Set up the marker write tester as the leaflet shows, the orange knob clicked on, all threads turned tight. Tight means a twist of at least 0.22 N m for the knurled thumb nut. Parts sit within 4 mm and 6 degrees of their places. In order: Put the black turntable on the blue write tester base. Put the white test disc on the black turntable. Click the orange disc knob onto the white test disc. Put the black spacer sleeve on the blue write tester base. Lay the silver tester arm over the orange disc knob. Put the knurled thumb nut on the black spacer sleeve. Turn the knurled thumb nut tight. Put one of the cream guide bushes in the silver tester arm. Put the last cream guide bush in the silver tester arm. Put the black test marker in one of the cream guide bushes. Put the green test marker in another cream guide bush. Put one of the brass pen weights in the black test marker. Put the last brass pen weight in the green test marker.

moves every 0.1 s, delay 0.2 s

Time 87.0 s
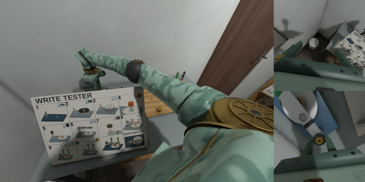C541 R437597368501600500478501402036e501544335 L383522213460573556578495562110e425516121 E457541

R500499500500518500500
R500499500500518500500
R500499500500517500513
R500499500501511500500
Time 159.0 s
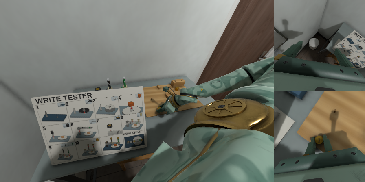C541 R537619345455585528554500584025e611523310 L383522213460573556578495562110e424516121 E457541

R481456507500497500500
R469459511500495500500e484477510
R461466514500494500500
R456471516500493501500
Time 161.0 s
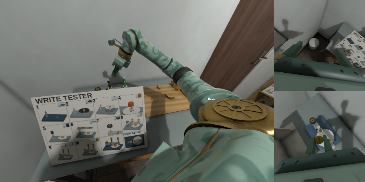C541 R467569370449585509520501598025e555557346 L383523213460573556578495562110e425516121 E457541

hold
hold
hold
R490500502
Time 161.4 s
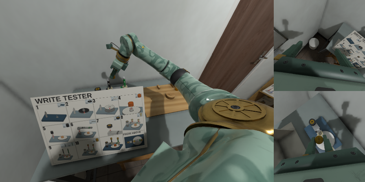C541 R464573371448585509517500598025e553559346 L383522213460572556578495562110e424516121 E457541

R480501503500500499500
R476502503
R480503503500500499500
R490502502
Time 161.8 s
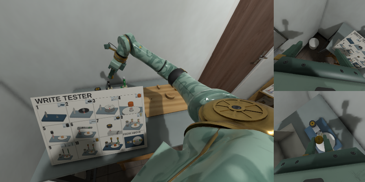C541 R460573372449585509517500598025e549559346 L383522213460572556578495562110e424516121 E457541

hold
R501499500
hold
hold
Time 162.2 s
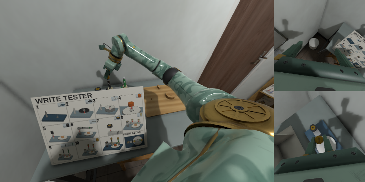C541 R455574373450586509517500598025e544558347 L383523213460573556578495562110e425516121 E457541

R500502499e498505499
R500504499
R500505499
R501505500
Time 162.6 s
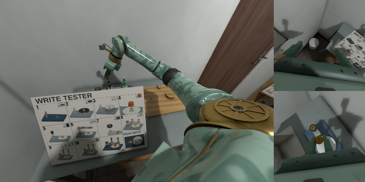C541 R455575373449586509517500598025e544559346 L383523213460573556578495562110e425516121 E457541

R502505499
R502505499
R502505499
R502505499
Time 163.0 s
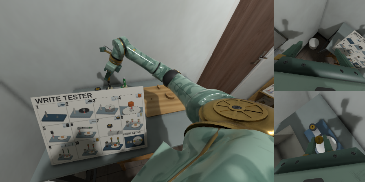C541 R455577372449586509517500598025e544561346 L383522213460573556578495562110e425516121 E457541

R501503499
hold
hold
R501500500500500500518
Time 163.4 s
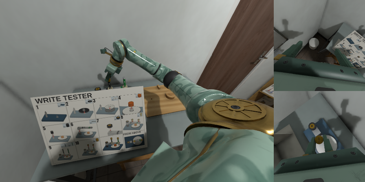C541 R455579372449586509517500598025e545562346 L383522213460573556578495562110e425516121 E457541

hold
hold
hold
R500496500
R500484500
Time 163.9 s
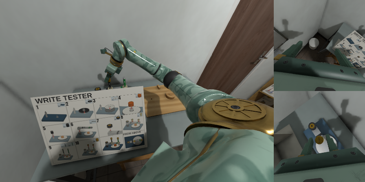C541 R456579372449586509517500598043e545562346 L383522213460573556578495562110e425516121 E457541

R504474500500501500507
R517476503500503499500
R533486506500506499500
R546501509499508499500
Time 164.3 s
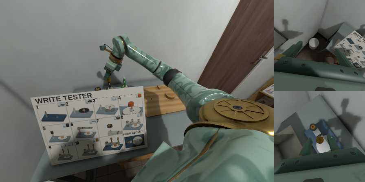C541 R456574372449586509518500598050e545559346 L383522213460573556578495562110e425516121 E457541

R553513511499509499500
R555518512499509499500
R556519512499509499500e550504485
R556519512499510498500e548500483
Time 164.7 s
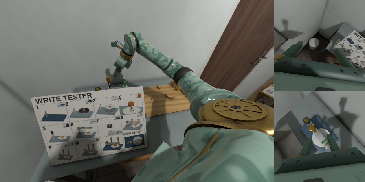C541 R470572375451586513527500596050e559558346 L383522213460572556579495562110e425516121 E457541

R556519512499510498500
R556519512498510498500
R556518511498510498500
R556519511499509498500
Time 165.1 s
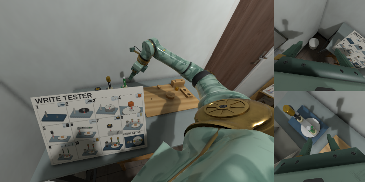C541 R496580381456587520541501591050e580557338 L383522213460572556579495562110e424516121 E457541

R554518510499509498500
R554517510499509499500e522424477
R555517511499510499500e512442479
R557517512500510499500e509466482
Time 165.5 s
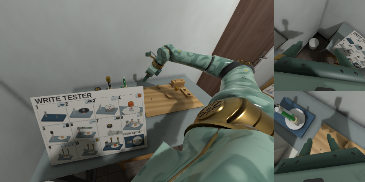C541 R516587385460589523552501586050e598538328 L383522213460572556579495562110e424516121 E457541

R557519512499510498500
R556518512499510499500
R556519511499509499500
R555518511499509498500
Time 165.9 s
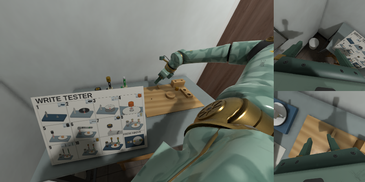C541 R542595390466590528565501576050e602521321 L383522213460572556578495562110e424516121 E457541

R555518511499510498500
R555518511499510498500
R551517510499509498500
R541513508500507498500
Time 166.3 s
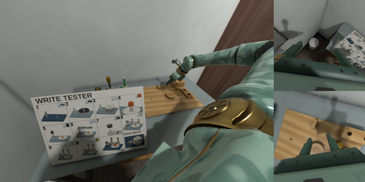C541 R566603395471590531575501566050e605520318 L383522213460572556579495562110e424516121 E457541

R528509505500505499500
R514505502
R505502501
hold
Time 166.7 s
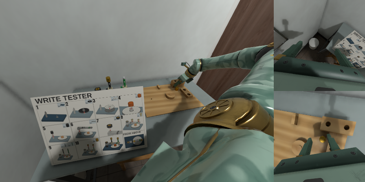C541 R583609398476591533581500558050e606523317 L383522213460572556579495562110e424516121 E457541

hold
R500509500
R500520501
R500525501
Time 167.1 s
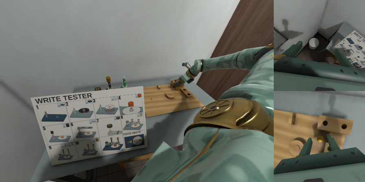C541 R585609398476591533582500558050e606524318 L383522213460572556578495562110e424516121 E457541

R500522500
R500512500
R500504500
hold
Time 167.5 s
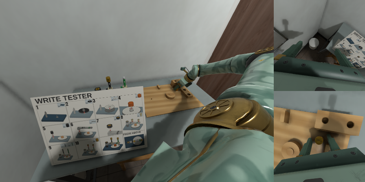C541 R585619399476591533582500558050e605529320 L383522213460573556578495562110e424516121 E457541

hold
R500500500500501499460
R500500499500501500460
R500499499500500500467
hold
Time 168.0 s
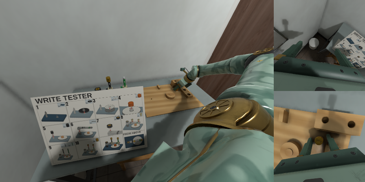C541 R585619399477591533582500557032e604529321 L383522213460572556578495562110e424516121 E457541

R499497500
R495486499
R489474497500499500500
R473471492500496500500
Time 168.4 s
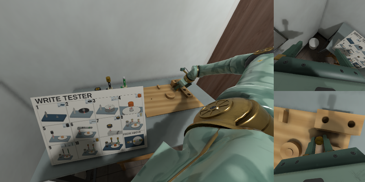C541 R585619399477591533582500557025e605529320 L383522213460573556578495562110e424516121 E457541

R456474487500494500500
R447476486500494500500e498487498
R446476486500494500500
R446476486500494501500
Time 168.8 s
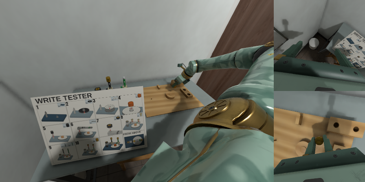C541 R576610397476591533580499560025e604522318 L383522213460572556578495562110e424516121 E457541

R447477485500493501500
R447477485500493501500
R446477485499494500500
R446478485499494500500
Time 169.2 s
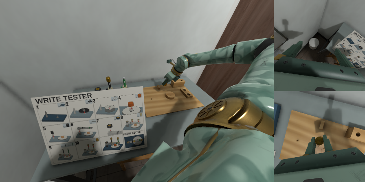C541 R551599390473591530574499568025e603519319 L383523213460573556578495562110e424516121 E457541

R447478486500494501500
R452479487500494501500e490521516
R458480489500495501500e485508516
R459480489500495501500e476483515
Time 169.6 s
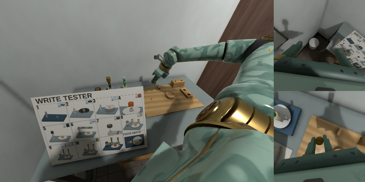C541 R529590384471592527567499574025e599523325 L383523213460573556578495562110e424516121 E457541

R452477489501494501500
R446477486501494501500
R445476486500493501500
R451478487500494501500
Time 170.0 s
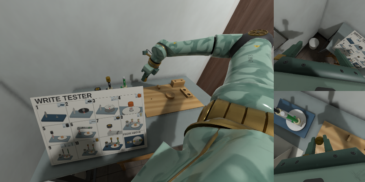C541 R510582379469592525562499579025e590518331 L383522213460573556578495562110e424516121 E457541

R461482489500495501500
R474487493
R487493497500498501500
hold
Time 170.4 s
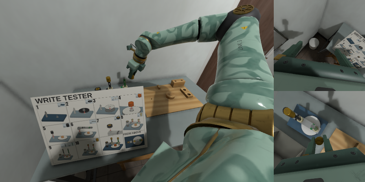C541 R492575375468592523556499583025e574506335 L383522213460573556578495562110e424516121 E457541

hold
hold
hold
R491499506
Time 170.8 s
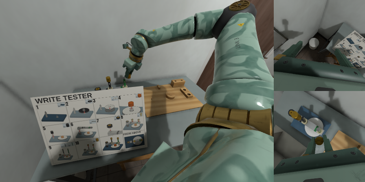C541 R487573373466592522554500584025e571504335 L383522213460573556578495562110e424516121 E457541

R482499512501500501500
R479501514
R482502511
R490501506
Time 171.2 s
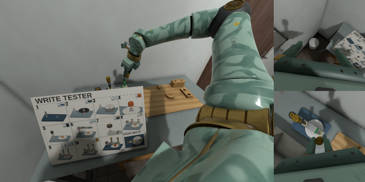C541 R483573376466591522554500584025e567504337 L383522213460572556578495562110e424516121 E457541

hold
hold
hold
R500500500
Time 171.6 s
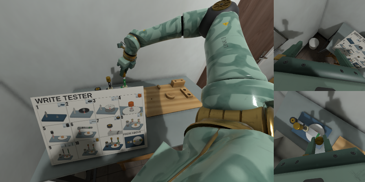C541 R479574379466591522554499584025e562503338 L383522213460573556578495562110e424516121 E457541

R500502500
R501504500
R501505499
R501505499
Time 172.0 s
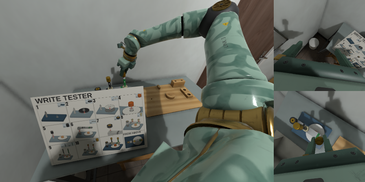C541 R479574379465591523554499584025e562504338 L383522213460573556578495562110e424516121 E457541

R501505499
R501505499
R501505499
R502505499
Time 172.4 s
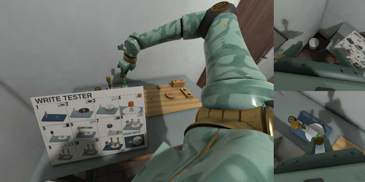C541 R479577379466591522554499584025e562504338 L383522213460573556578495562110e424516121 E457541

R501504499
R501502499
hold
hold
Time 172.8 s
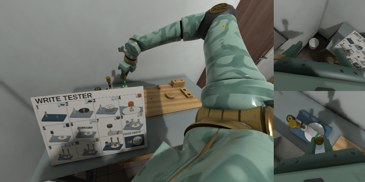C541 R479579378465591523554500584025e562505339 L383522213460573556578495562110e424516121 E457541

R500500499500500500518
hold
hold
hold
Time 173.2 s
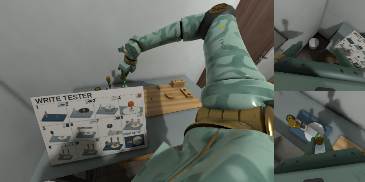C541 R479579378465591523554499584041e562505339 L383522213460573556578495562110e424516121 E457541

R500498500
R501490500
R501480499e505496497
R505472493
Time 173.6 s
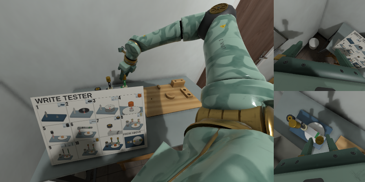C541 R479579378466591522554499584043e562505339 L383522213460573556578495562110e424516121 E457541

R510470485
R515469478
R517470474
R516475476
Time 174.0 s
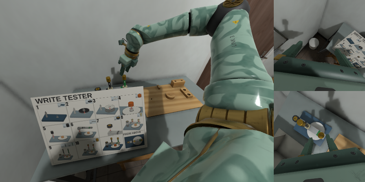C541 R482568374465591523554499584043e566502336 L383523213460573556578495562110e424516121 E457541

R512482481
R507490489
hold
R501500499
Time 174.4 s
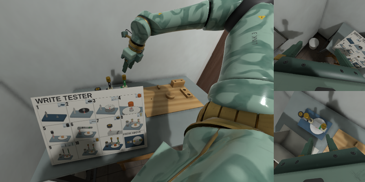C541 R488558366465591523554499584043e575499331 L383523213460572556578495562110e424516121 E457541

hold
hold
hold
hold
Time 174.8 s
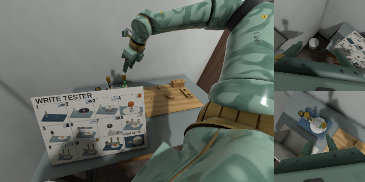C541 R488558365466591523554500584043e576499330 L383523213460573556578495562110e424516121 E457541

hold
hold
hold
hold
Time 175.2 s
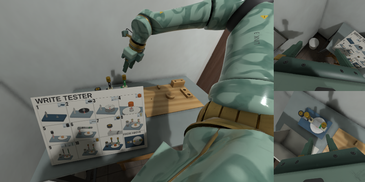C541 R488558365466591522554500584043e576499330 L383523213460573556578495562110e424516121 E457541

done
